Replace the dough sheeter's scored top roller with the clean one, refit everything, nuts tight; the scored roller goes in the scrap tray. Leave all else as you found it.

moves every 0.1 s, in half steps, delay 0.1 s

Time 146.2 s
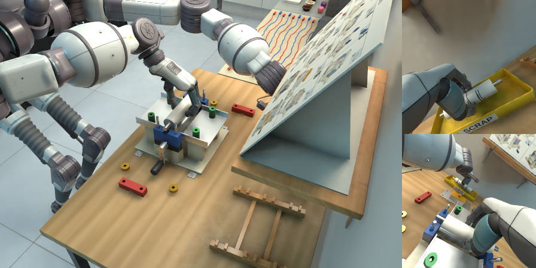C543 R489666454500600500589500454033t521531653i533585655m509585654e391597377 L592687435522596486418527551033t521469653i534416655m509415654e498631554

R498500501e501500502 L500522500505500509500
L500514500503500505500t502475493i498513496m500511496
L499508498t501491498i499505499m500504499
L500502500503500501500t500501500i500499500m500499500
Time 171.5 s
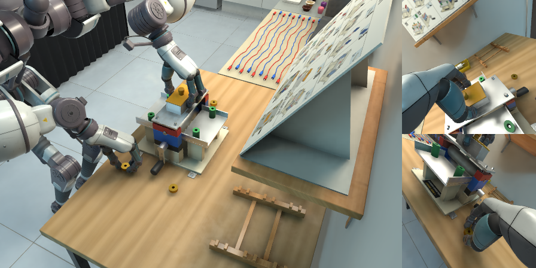C543 R443698422500600500600500495016t522541652i534578654m508577654e324624355 L489654453500600500411500545044t522475653i534411655m509411655e495601578

L498504501
hold
hold
hold
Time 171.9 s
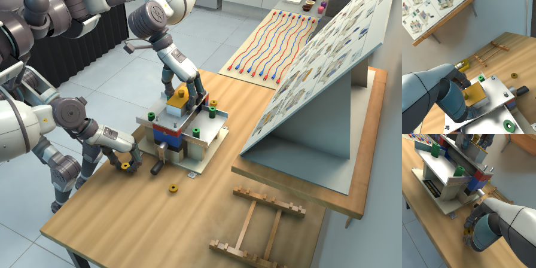C543 R443698422500600500600500495016t522541652i534578654m508577654e324624355 L489656453500600500411500545044t522475653i534411655m509411655e495601578

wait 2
L500502500t501484497i499508498m499508498
Lt500501500i500501500m500501500
Li500499500m500499500
hold
Lt500499500i500499500m500499500
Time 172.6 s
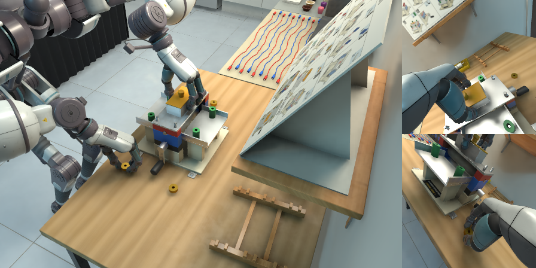C543 R443698422500600500600500495016t522541652i534578654m508577654e324624355 L489656453500600500411500545047t522478653i534410655m509409655e495601578

Lt500501500i500499500m500499500
Lt500504500i500495500m500495500
Lt500507500i500491500m500491500
Lt500509500i500490500m500490500
Lt500506500i500493500
hold
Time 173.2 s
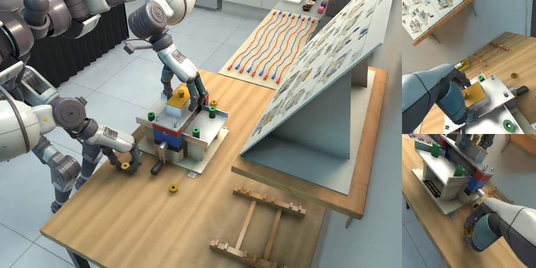C543 R443698422500600500600500495016t522541652i534578654m508577654e324624355 L489657453500600500411500545063t522484653i534401655m509400655e495601578

hold
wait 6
L500484500
L500466500t500496500i500502500m500502500
L503452505t500493500i500505500m500506500
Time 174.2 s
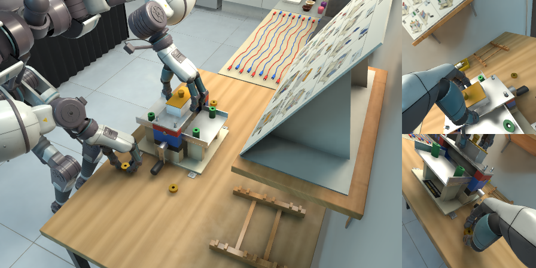C543 R443698422500600500600500495016t522541652i534578654m508577654e324624355 L489656453500600500411500545069t521487653i534397655m509398655e495601578

L506454515500502500500t500490500i500508500m500509500
L520466535500506500500t500490500i500510500m500510500e492488546
R501500502 L534482559500512500500t500497500i500505500m500506500e489500573
L546498582500516500500t500498500i500505500m500504500e488520602
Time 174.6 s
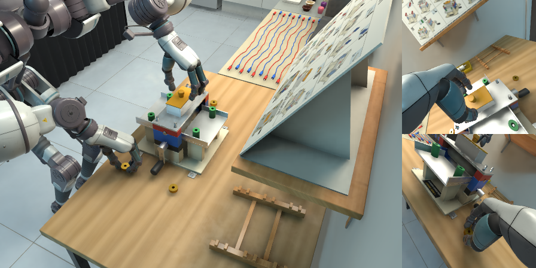C543 R443698422500600500600500495016t522541652i534578654m508577654e324624355 L491647456500600500412500547051t522477653i534406655m509407655e494597582

L550510594500516500500t500502500i500501500e485536617
Rt503518494i497489497 L554524596498516501500t500493499i499505499m500505498e478542621
L551538591499518503500t500499500i500501500m500501500e474544610
L545556581501518502500t500497500i500502500m500501500
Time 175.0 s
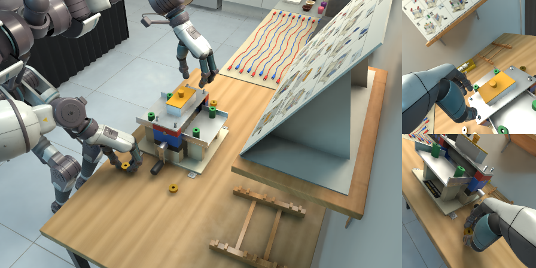C543 R443698422500600500600500495016t522541652i534578654m508577654e324624355 L501648474501600500417500556044t522475653i534410655m509411654e491603604

L537570568500516500500t499500500i500499500m500498500
L533582562500516500500m500499500
Rt502520493i499488496 L531588558500516500500e474550566
Ri499487496 L530592556500516500500e472542563
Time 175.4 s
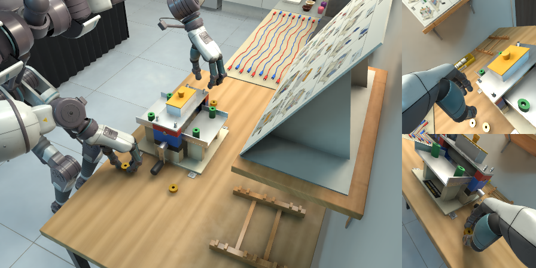C543 R443698422500600500600500495016t523541652i533579654m508577654e324624355 L508660487500600500424500565041t521473653i534411654m509411654e485614622

Rt502521493 L529590555500516500500
Ri498487495m500491496 L526580549498514501500
Rt502522492 L521566541498512501500
Ri497487495m500490496 L513546527500508500500
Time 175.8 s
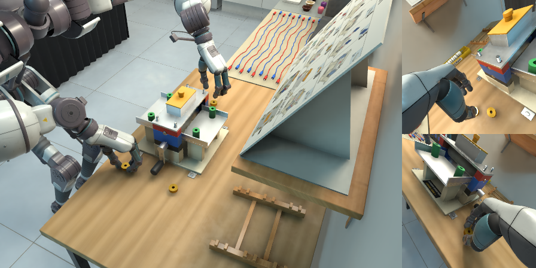C543 R443698422500600500600500495016t523541652i534578654m508577654e324624355 L514678499500600501432500573042t521473653i534411654m509411654e480622633

Rt502523491 L509528516500506500500
Rt502524491i498486496 L504514507
L503506505
L502504503
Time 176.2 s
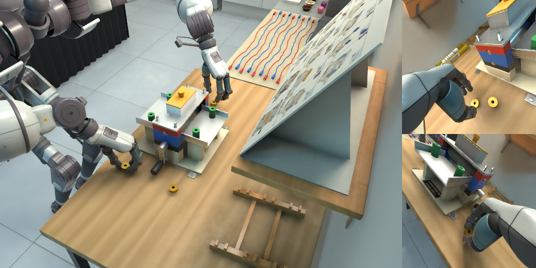C543 R443698422500600500600500495015t523542652i533578654m508577653e324624355 L517687504500600500436500577042t521473653i534411654m509411654e478626637

Rt502525490i497485494m500489495 L501502502
Ri497484494
Rt502526490m500488495
hold
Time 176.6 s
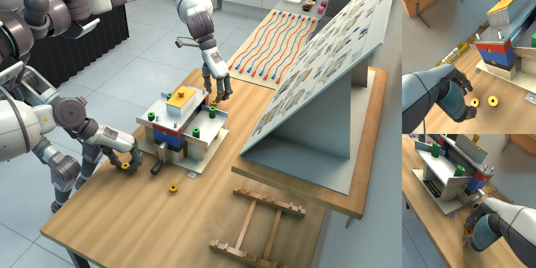C543 R443698422500600500600500495015t523542652i534578654m509577653e324624355 L517687504500600500436500577042t521473653i534411654m509411654e478626637

hold
L499512498500502500500
L497524499
L498534501e500508500
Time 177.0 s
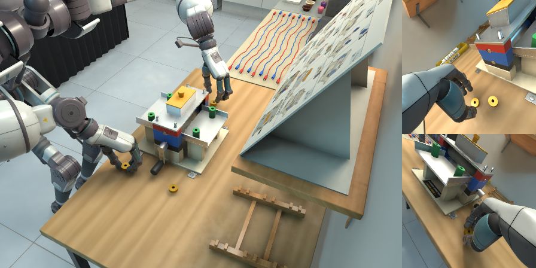C543 R443698422500600500600500495015t523541652i534578654m509577653e324624355 L517688504500600500437500577042t521473653i534411654m509411654e478626637

L498536501t500499500i500501500m500502500e500506500
L500530500t500495500i500504500m500505500e502504496
L500522500t500492500i500508500m500508500
L500510500t500490500i500510500m500510500
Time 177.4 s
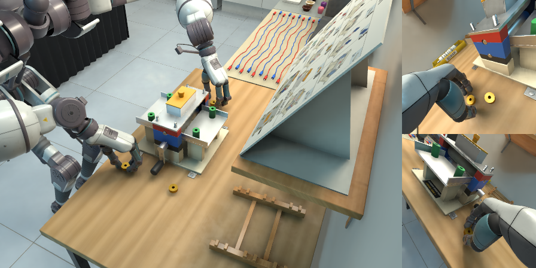C543 R443698422500600500600500495015t523541652i534578654m509577653e324624355 L517695504500600500437500578038t521471653i534412654m509413654e478628637

L500504500t500491500i500510500m500505500
Lt500497500i500504500m500505500
L500502500t500502500i500499500m500501500
Lt501490497i499504499m499506498
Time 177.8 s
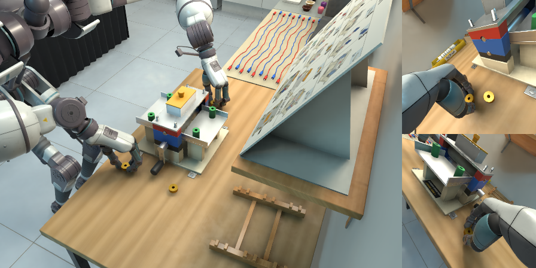C543 R443698422500600500600500495015t523541652i534578654m509577653e324624355 L517696504500600500437500578020t521463653i534422655m509421655e478628637

Lt503478493i498510497m499510496
hold
R500500500 Lt502481494i499512496m500510496
hold
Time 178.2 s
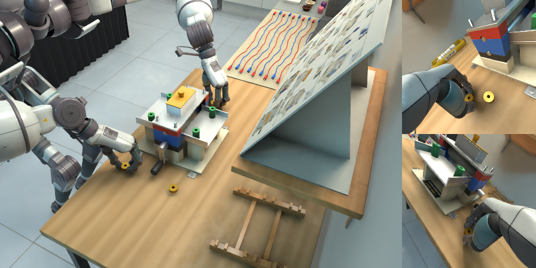C543 R443698422500600500600500495015t523541652i534578654m509577653e324624355 L517696504500600500437500578016t522460652i533422654m508424654e478628637

hold
R500484500 L500484500
R501464502 L498466497500498500500
R511434507500498500500e510470501 L496450486500488500500t502479493m499510496
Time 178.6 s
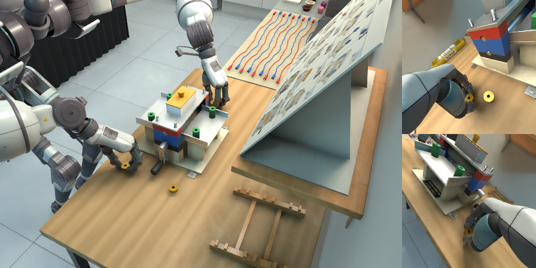C543 R443697422500600500600500495015t523541652i534578654m509577653e324624355 L517695504500600500437500578016t522460652i535423654m509424654e478628637

R522414515e526460501 L491444473500476500500t501481494
R536402518498496501500e541452504 L490440462502466499500t502479493i497511497
R540402521498496501500e546452503 L487438457502462499500t502476492i497513496m500512495
R544402523500496500500e547452505 L486438455502460499500t503473490i497514495m500513494
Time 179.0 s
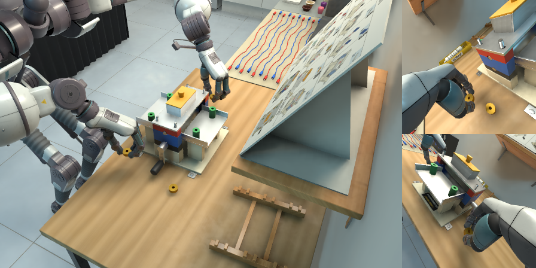C543 R447681424500600500600500496015t523541652i534578654m509577653e328617356 L516684500500600500426500568015t521460652i534423654m508424654e481624632

R545400525500496500500e554450510 L486432452499460498500t503472489i497515495m499514494
R547408526500496500500e554452510 L485436453502460499500
R554416529500496500500e561452513 L487434454502458499500
R560442532500496500500e566458515 L487436454502458499500
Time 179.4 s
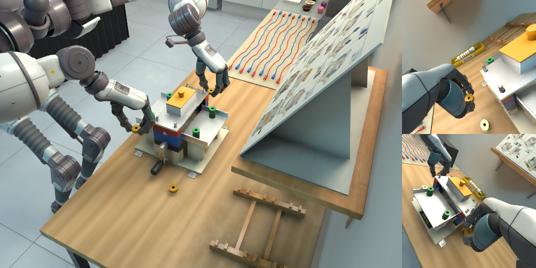C543 R457662429500600500600500499015t522541652i534578654m509577653e339607358 L513671491500600500410500544015t521459652i533423654m508425654e487617619

R560466532 L486436452502460499500t502474490m500513494
R547486526500498500500 L485436453502460499500t502475491i498515495
R531494517 L485438453502460499500t502476492m500512495
R516498507 L485452453502464499500e512458414
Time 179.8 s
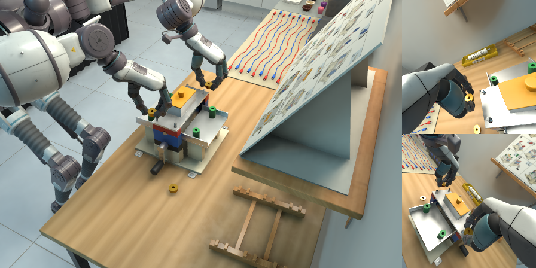C543 R467653435499600499600501501015t522541652i534578654m509577653e353600361 L510660483500600500402500520015t521459652i533423654m508425654e492609602

R507498505 L486468455502470499500t501478492i498513495m500511495
L489486465502478499500t501479493i498512496m500510496
L493494476502486499500t501480493i498511496
L497498488t502479493i498512496
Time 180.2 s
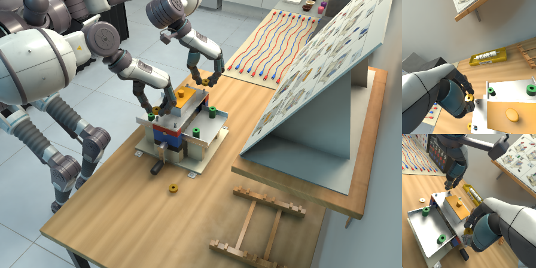C543 R470653436499600500600501501015t522541652i534578654m509577653e356600361 L507651473500600500400500495015t521460652i534423654m508424654e494602586

L499498494500498500500t501485496i499509498m501507497
R500498500 Lt501486496i499508497
Lm500507497
Lt501486496i498507498
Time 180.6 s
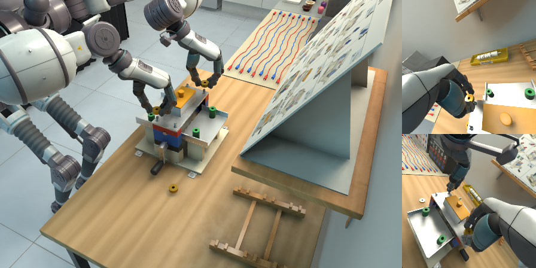C543 R470653436499600500600501501015t522541652i534578654m509577653e355600361 L507651471500600500400500492016t521461653i534424654m509424654e495602583

hold
Lt502484495i498508498
hold
hold
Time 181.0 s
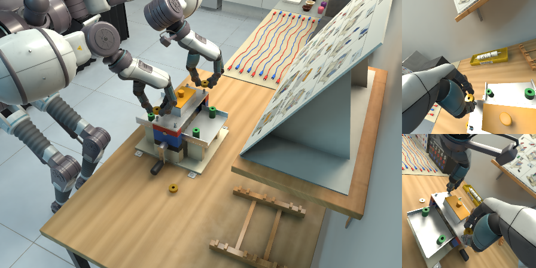C543 R471653436499600500600501501015t522541652i534578654m509577653e355600361 L507651471500600500400500492016t521460653i534423654m509424654e495602583

R500512500t503531487i497482493m499486494 L496510500
R500524500502498499500t504532486i497481493 L494522501500498500500
R500530500t504533486 L496528500
R500526500i496481493m499485493 L499524498
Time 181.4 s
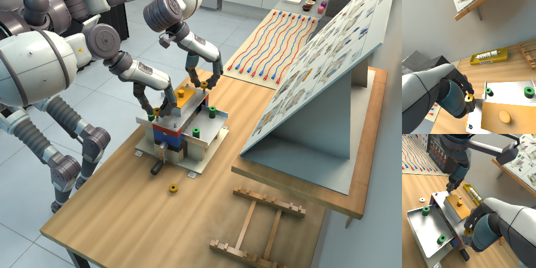C543 R470655436500600500600500502015t522542652i534577654m509577653e355601361 L506653471500600500400500491016t521460653i534423654m509424654e495603583

R501518502 L500520500t501483495i498510497m500508497
R503512501t504531487m500486494 L500520500t502478493i498512496m500511496
Rt503530487i497482493 L500510500t502475491i498515495m500513495
Rt503531487i498483494m500488495 Lt503474490m499513494e498492501
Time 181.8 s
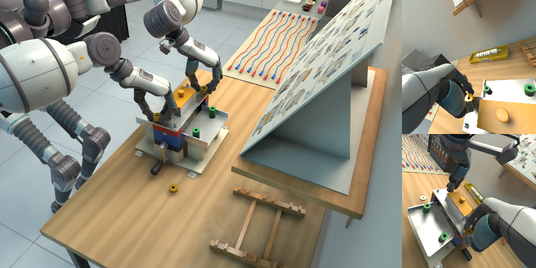C543 R470659436500600500600500502015t522541652i533577654m508576653e355603361 L506657471500600500400500491016t521460652i534423654m509424654e496605582

Rt503530488i498484494m499489495 Lt502475491
Rt503529488 Lt502477492i497514495m499512495
Rt503528489 Lt502478492
R501502502500502500500i497485495m500490496e501494502 L500500500501502502500t502479492i497513495m500511495
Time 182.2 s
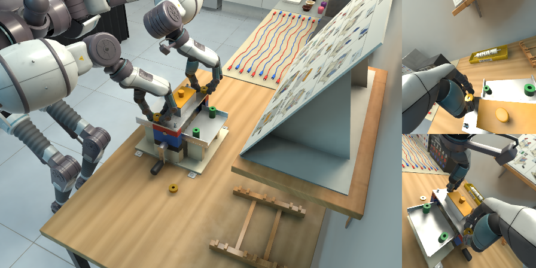C543 R470659436500600500600500502015t522541652i534577653m508576653e355603360 L506657471501600500400501491015t521459652i534423654m508424654e495604583

R501502502500506500500e504492502 L500500500501504502500t502479493
R501502502500524500500e512488505 L498500501499528503500i497512496
R501502502500554500500 L498502501499566503500t502477492i497514495m500512495
R502502503500576500500e555466523 L499502503498594501500t503476491e491528596
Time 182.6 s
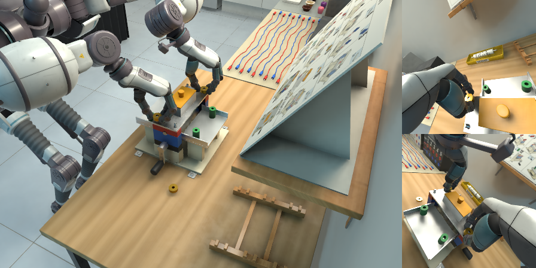C543 R470659436500600501600500496015t522541652i534577654m509576653e356602361 L506657471500600501400500498015t521459652i534423654m508424654e495604585

R504502502498582501500 L499502503498602501500e482522601
R504502502498582501500 L498502501497600502500t503474491i498515495m499513495e480520588
R503502501498586501500t504527490e588460544 L498502501498596504500m499514494
R503502501500590500500i497486495 L498502501498590504500
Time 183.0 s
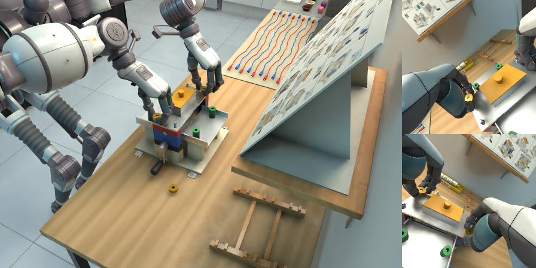C543 R470659437501600501579500439015t521541652i533577654m509577653e368595366 L506657471501600501425500566015t521459652i534423654m508424654e492608602

R503502501498592501500t502515496i498492498m500494498e597470555 L499502498498586504500t501486496i498509498m500508497
R503504501499594503500t500502500i500499500m500499500e593476557 L497502499497584502500t500499500i499501500m500501500
R503504501499592503500t500500499i501500500m500501500e585468562 L497502499497578502500t500501500i500499500m501500500
R501502502499560503500t500500499i500501500e549464545 L497502499499550503500m500499500
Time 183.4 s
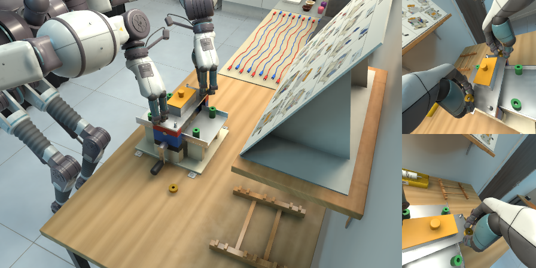C543 R471659437501600501527501404018t521539653i534577654m508577654e386590376 L506657472501600500475500597017t520461653i534423655m508423654e491614609

R498502501497518502500m500501500e517468525 L496502500499514503500t501500500i500499500
R496500500498466501500t501500500i500501500 L494500501501472502500t501500500i500499500m500499500
R496500500498426501500t501497500i500503500m500503500 L494498501500438500500t501503500i500496500m500497500
R495498499500406500500t500497500i500503499 L495500499502420499500m501497499
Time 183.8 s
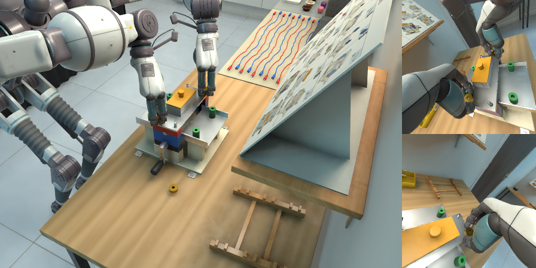C543 R471659437500600500518500402020t521538652i534579654m508579654e390585381 L506657472500600500481500598020t520462653i534421654m508421655e491616610

R496498498500404500500t500498500m500503499 L496500498501414497500e513530474
R499500498502406499500i500500499 L501500497501410497500i500500499e521544453
R502502499501410497500i500499500m500499500 L503502501502402499500t500500499m500502499
R499498498501414497500t500499501i500504501m501502501e411542455 L502496499501398497500t501499501i500500501m501500500
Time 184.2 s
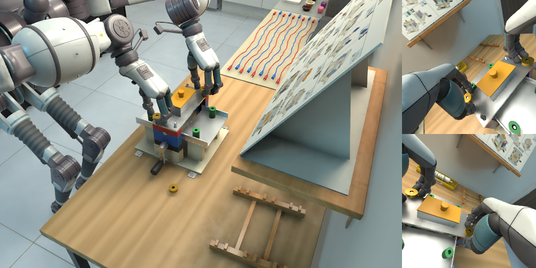C543 R470659437499600499575500433026t522536652i534583653m508582653e373591370 L505657472499600500431499572027t521465653i534418654m509416654e493619605

R497498495502416499500t500502501m501498501 L498496497502396496500t501497501i500497501m500498501
R498498497503414498500m500497501e430538471 L499496498502396496500e520472391
R501502497503436498500t500504500 L501500497503422498500t500499500i499502500m500501500e510472411
R501500497503474498500t500504499i500498500m500499499 Lt501488496i499509498m500508498
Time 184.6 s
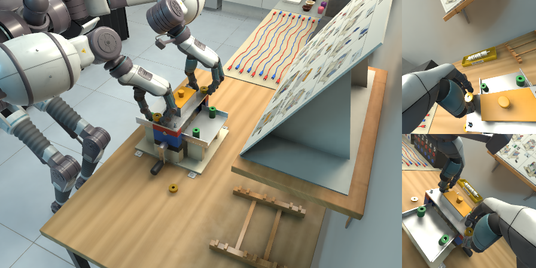C543 R470659437500600499600500494026t522537653i534586654m509581655e358599362 L505657471499600499400499501026t521462653i534416655m509415655e496615588

R501498502503520501500t502519494i499489498m500492496e511516498 L504498502503520498500t503472489i498517495m499516494e493484516
R500498504503560501500t504534486i498482495m499485493 L500500504502570499500t505459480i497523492m499522490
R501500506502580499500 L500498504500600500500t505459479i497522492m499521490e484518600
R504498507499586498500t505534485i498485495m499485494 L500498504498606501500t505460480
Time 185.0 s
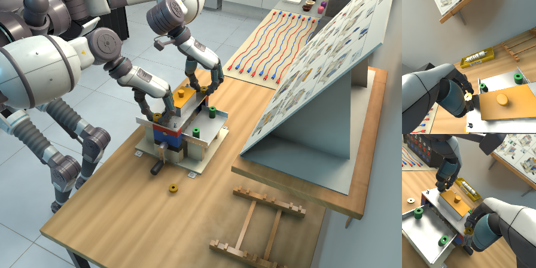C543 R470659436500600501597500475017t521543652i533581654m509578653e358602362 L505657471500600501403500523015t522456651i534422654m509420653e496612589

R505498504498586501500t506540480i497481494m499482492 L502498503497604502500e480528588
R505498504498590501500 L501500502497598502500t505462481i496520492m499520491
R504498502498594501500t505537483i498482494m500483493e599460556 L500498500497592502500t504469486i497517494m499516493
R505498501498598501500t502516495i500492498m500493498e596454562 L502498499498588504500t502486495i499507498m500507497
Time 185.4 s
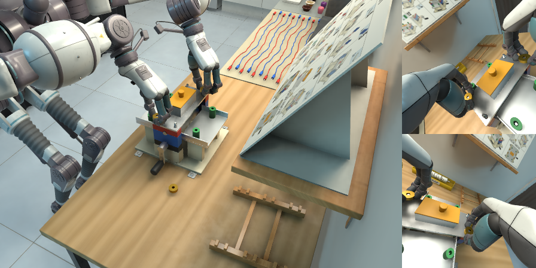C543 R470659437501600501565500424016t521543652i533581654m508577653e374595368 L506657472501600501441499581014t522456651i534422654m508420653e492618606

R505498501499600503500t500499500i501500500m500501500e594460566 L501498497498584504500t501500500i501500500m501500500
R504500500498582501500i500501500e574464559 L499498498498566504500i500499500m501499500
R503500501t500500499e536464537 L498498497t501500500i500499500
R499498498498494501500t501500500i499501500m500501500e494470510 L496498498500492500500t500499499i500498500m500499500
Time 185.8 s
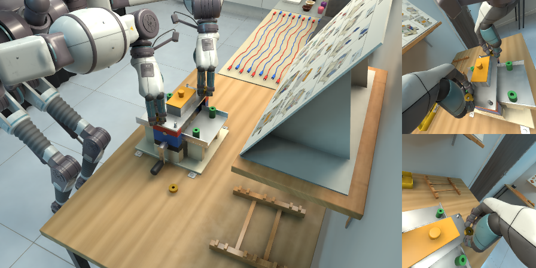C543 R471659437501600500511500401020t520540652i534582654m508579653e391588380 L506657472500600500488500599019t522460652i535422654m509418654e492623609

R497498499498446501500i500502500e457498474 L496500498500454500500t500500499i500497500m500498500
R496500498500414500500t501501500i500501500 L497500499502426499500i500498500
R496498498500400500500 L497500499502414499500i500501500m500499499e507510480
R498498497500400500500i500499500 L498498497501408497500i500501500
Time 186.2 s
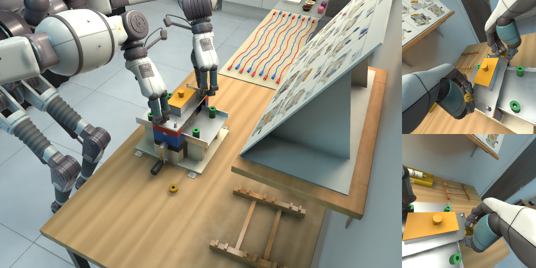C543 R471659437499600500549500413022t521540652i534583654m508581653e384587377 L506657472499600501456499590022t522460652i535419654m509416654e492621609

R501500497501406497500m500499499 L501504497501402497500
R501500497501412497500i500498500e409548451 L502500499501398497500
R498500497502414499500t500497501i500499501m501503501 L502498499502394496500t500503502i499501501m500498501
R498500497502412499500i500497501e423542466 L502498499502390496500t500501502i499498501e519474389
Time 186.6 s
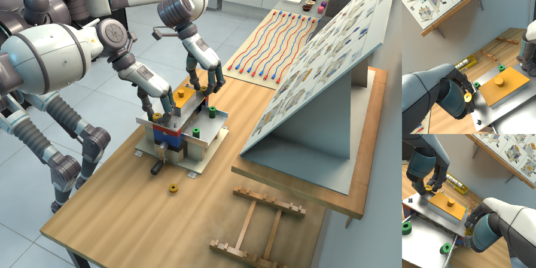C543 R470659437499600499592500460021t521539652i534582654m508580653e367595366 L505657472498600499410499543022t522460651i535420654m509416653e495621599

R500500496503424498500i500496501 L502498499504406495500
Ri500498500m500501501 L503498501504448495500t500495499i499504499m500503500e505472441
R501500502503504498500t502514496i499493497m500494498e498514497 L502500503502500496500t502479493i498513496m500511497
R500500504503548501500t504532488i498485494m499485494e534508506 L501500506502556499500t504465484i497521493m499518493e493492560
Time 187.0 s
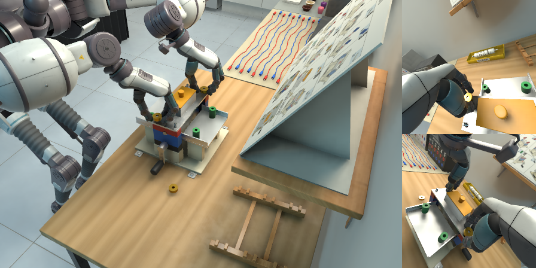C543 R470659436500600500600500500024t521537653i534580655m509584654e356601361 L505657471499600500400499494021t522460653i534419655m509416654e497617583

R500500504500576500500t505539484i497481493m499482493 L501500506500592500500t505459479i497524491m499518492
R503498505500586500500t505535486m499486495 L503498505498604501500e481520606
R505496504500586500500t507537483i496479492m500486494 L503498505497604502500t504461480i496523491m500519492
R504498502500588500500t509541480i496478491m500483492e592460546 L504498502497598502500i495521492
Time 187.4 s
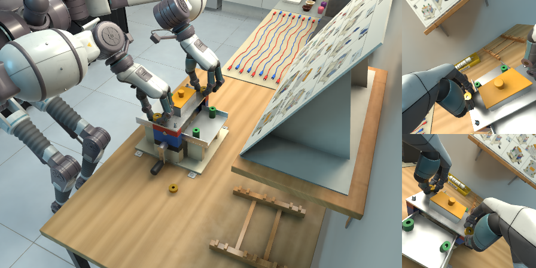C543 R470659437500600501588500452015t518543652i534578654m508578653e365600364 L505658472500600502415499552013t524455651i535424653m508419653e495618597

R503498501498594501500t510538482i497480492m500484493e598458554 L505498501497592502500t503462481
R503498501498598501500t505520493i498490497m500492497e597446564 L504496500497588502500t501480493i498510497m500510497
R503498501499602503500t499500500i499500500m499500500e595452567 L505496501497588502500t498501500i501498500m500501500
R502498499498590504500t500499500i499501500e577442569 L504496500497576502500i501497500m500499500
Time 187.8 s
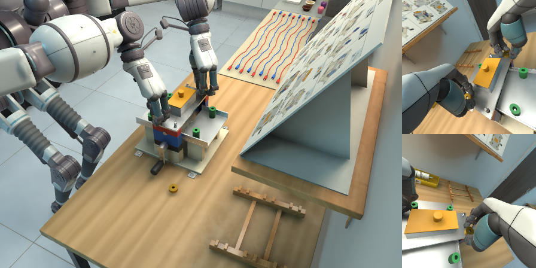C543 R471659437501600501540501409015t518543652i535578654m508579653e382593373 L505657472500600501464499593012t525456652i535426653m508419653e492623608

R502498499497552502500t500499500m500501500 L503498498497542502500t499501499
R499498498498504501500i500500499 L501498497498500501500t499500499i500498500
R496500498498450501500t501500500i500501500m500501500e463504475 L499500498500458500500i500498501m500498500
R496500498498414501500t500498500i500502500m500502500 L499500498502428499500t498500500i500497501
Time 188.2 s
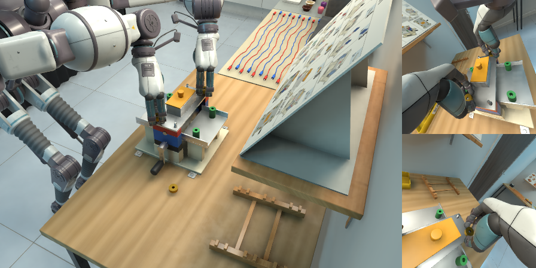C543 R471659437500600500512500401019t517540652i534580654m508580653e391586381 L506657472500600500487500599018t525459652i535423653m508418653e492626608

R496498498500400500500 L497498499502414499500t498499500i500498500m500499500e504484486
R498498497502400499500m500502500 L499500498501408497500m500501500
R498500497501404497500m500500499 L501500497501404497500t500499500
R498502497501410497500t501498500m500499500 L501500497501400497500
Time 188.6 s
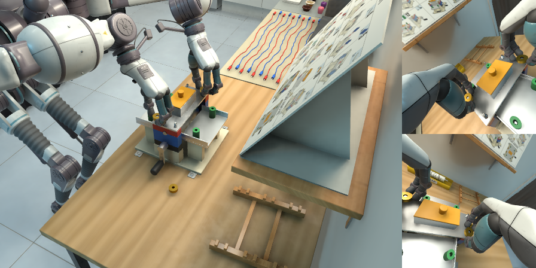C543 R470659437499600500574500433023t517538652i534582654m508583653e376590371 L506657472499600500431499572020t523460652i535421653m508416653e493623606

R498500497502414499500t504501501i499499500m501500501e414544460 L501498497503396498500t499505501i498497501m501500501e519470410
R501498497502412499500i499497501m501499502 L501500497503392498500m501502501
R501498497501420497500m501498501e437534474 L499498498502402496500t500493498i498503499m500503499e515472394
R501498497502450496500t501499500i500496500m501496500 L499500498504440495500t502472491i498514496m499511496
